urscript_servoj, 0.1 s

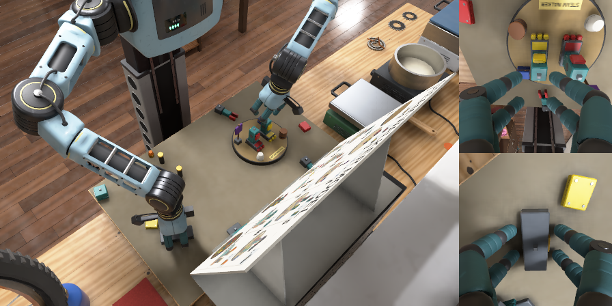R joints 89 60 -114 89 -90 65 58, 488 -356 895, 0 0 -100, -87 49 0, 44, tips 19 -30 131, 19 30 131, -19 30 131, -19 -30 131. L joints 92 26 -103 98 -77 84 -17, 398 59 983, -24 2 -97, 4 -100 -3, 31, tips 19 24 131, 19 -24 131, -19 -23 131, -19 23 131. Torso joints 768. Base. Camera 853 -526 1796, -42 40 -81, 67 74 2
servoj([1.5585, 1.0535, -1.9875, 1.5470, -1.5670, 1.1414, 1.0119]) # right
rq_move(155) # right
set_thumb([0.019, -0.030, 0.131]) # right
set_index([0.019, 0.030, 0.131]) # right
set_middle([-0.019, 0.030, 0.131]) # right
set_ring([-0.019, -0.030, 0.131]) # right
servoj([1.6094, 0.4494, -1.7893, 1.7124, -1.3428, 1.4626, -0.3053]) # left
rq_move(184) # left
set_thumb([0.019, 0.024, 0.131]) # left
set_index([0.019, -0.024, 0.131]) # left
set_middle([-0.019, -0.023, 0.131]) # left
set_ring([-0.019, 0.023, 0.131]) # left
set_torso([0.768])
set_base([0.000, 0.000, 0.0000])

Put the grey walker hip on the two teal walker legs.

servoj([1.5599, 1.0531, -1.9870, 1.5473, -1.5665, 1.1432, 1.0125]) # right
set_ring([-0.019, -0.031, 0.131]) # right
servoj([1.6488, 0.5185, -1.7799, 1.6417, -1.3732, 1.4812, -0.4371]) # left
set_index([0.019, -0.023, 0.131]) # left
set_torso([0.767])
